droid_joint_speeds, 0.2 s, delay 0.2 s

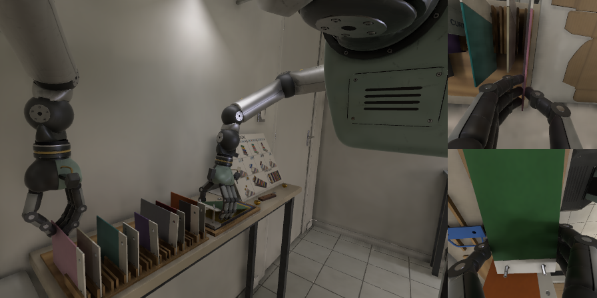R joints 91 22 -118 100 -49 -2 -14, 487 -28 867, 2 23 -97, -100 0 -2, 90, tips 0 -57 144, 23 51 146, 0 51 146, -23 51 146. L joints 102 48 -124 85 -65 10 38, 567 373 924, 0 0 -100, -1 100 0, 0, tips 0 11 145, 23 -6 147, 0 -6 147, -23 -6 147. Torso joints 799. Base. Camera 28 496 1166, 63 -77 -14, -77 -64 5

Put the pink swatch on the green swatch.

[0.04, -0.02, 0.01, 0.01, -0.06, 0.01, 0.04, 0.23, 0.000, 0.007, 0.000, 0.000, -0.011, 0.001, 0.000, -0.011, 0.001, 0.000, -0.013, 0.001, 0.03, 0.00, 0.01, 0.01, -0.03, 0.01, 0.00, 1.00, 0.000, 0.000, 0.000, 0.000, 0.000, 0.000, 0.000, 0.006, 0.000, 0.000, 0.005, 0.001, 0.000, 0.000, 0.000, 0.00]
